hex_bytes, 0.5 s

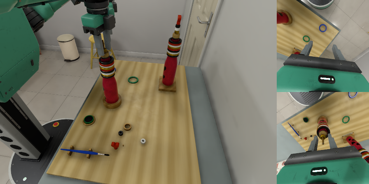R -118 251 487, 0 100 0, 39 -1 92, 36. L -144 282 760, -1 100 0, -23 0 97, 70. Base. Camera 542, 0 69 73, 100 -1 0

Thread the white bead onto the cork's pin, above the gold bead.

7F4804738800800800AD58008008008008008005C2800800800
